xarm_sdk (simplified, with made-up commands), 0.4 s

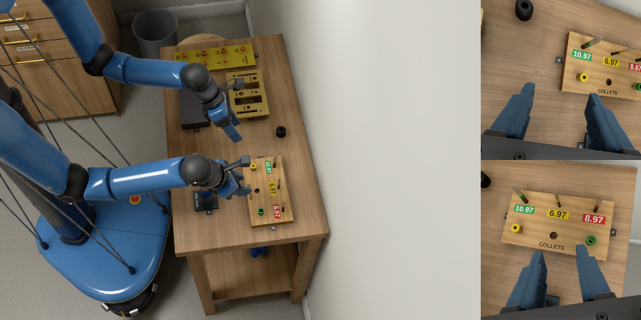R 581 -79 143, 43 31 -85, 58 -81 -1, 36. L 536 104 134, 47 -12 -87, 23 -94 26, 60. Base. Camera 693 -716 1398, -9 49 -87, 99 14 -2
right.set_servo_cartesian([581.3, -79.3, 142.6, -179.6, -31.9, 35.2])
right.set_gripper_position(326)
left.set_servo_cartesian([536.4, 103.5, 134.4, 163.5, -24.6, 20.7])
left.set_gripper_position(545)
base.move(0.0, 0.0, 0.0)

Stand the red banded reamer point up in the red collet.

right.set_servo_cartesian([665.9, -99.2, 114.8, -180.0, -32.7, 31.3])
left.set_servo_cartesian([535.9, 103.4, 134.7, 163.5, -24.6, 20.7])
